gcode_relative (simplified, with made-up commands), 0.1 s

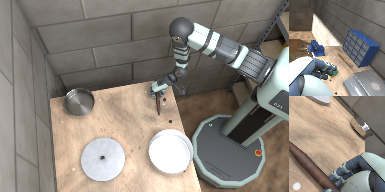R 226 -508 19, 11 5 -99, 65 -76 3, 13, tips 13 24 105, 18 49 106, 3 49 105, -11 48 103. L 408 63 495, 49 -73 -48, -77 -62 16, 81, tips 13 10 103, 18 -89 104, 3 -89 105, -11 -90 102. Camera 794 -263 1320, -37 -21 -91, -54 84 3

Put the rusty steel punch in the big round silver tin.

T1 G91 G1 X1.7 Y1.5 Z18.4 A1.0 B-0.5 C1.0 S0.0
